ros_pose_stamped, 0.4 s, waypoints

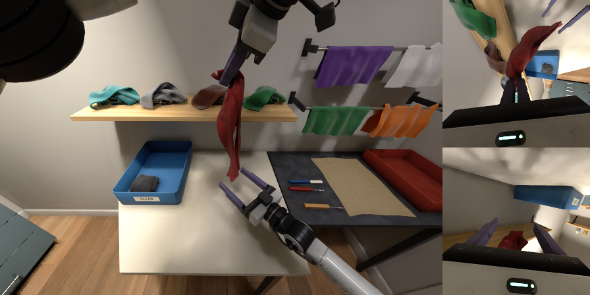R 526 -46 144, 78 63 0, -63 78 -1, 100. L 558 -12 486, 55 36 -76, -83 17 -52, 6. Base. Head 0 38. Camera 156 0 575, 79 0 -61, 0 -100 0
right_pose: {position: {x: 0.5257, y: -0.0461, z: 0.1437}, orientation: {x: -0.241, y: 0.665, z: 0.232, w: 0.668}}
right_gripper: {position: 0.0998}
left_pose: {position: {x: 0.5577, y: -0.0118, z: 0.4857}, orientation: {x: -0.640, y: 0.684, z: -0.062, w: 0.344}}
left_gripper: {position: 0.0063}
base: {forward: 0.0000, left: 0.0000, turn_left: 0.000}
head: {pan: -0.002, tilt: 0.659}

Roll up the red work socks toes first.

right_pose: {position: {x: 0.5256, y: -0.0457, z: 0.1438}, orientation: {x: -0.241, y: 0.665, z: 0.232, w: 0.667}}
left_pose: {position: {x: 0.5580, y: -0.0124, z: 0.4571}, orientation: {x: -0.659, y: 0.673, z: -0.050, w: 0.332}}
left_gripper: {position: 0.0043}
